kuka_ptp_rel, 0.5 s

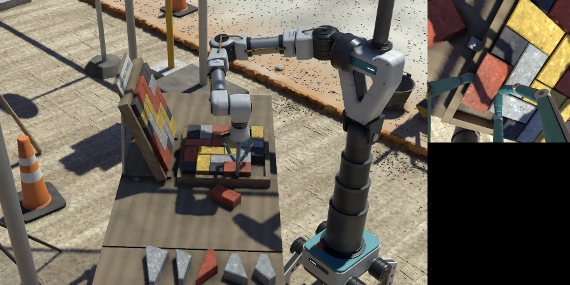R joints 79 52 -89 105 -99 96 5, 429 -236 919, -13 -16 -98, -66 -72 21, 31, tips 0 -56 200, 5 2 198, -5 2 197. Torso joints 409. Base. Camera 1665 1095 2288, -53 -63 -58, -77 64 0

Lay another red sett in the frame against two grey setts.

PTP_REL {A1 -0.26, A2 0.04, A3 -0.08, A4 -0.01, A5 -0.23, A6 -0.24, A7 -0.01}
GRIP(27.2)
SET_thumb({thumb_x 0.0, thumb_y -18.5, thumb_z 0.3})
SET_index({index_x 10.7, index_y 9.3, index_z 3.2})
SET_middle({middle_x -10.0, middle_y 9.3, middle_z 3.1})
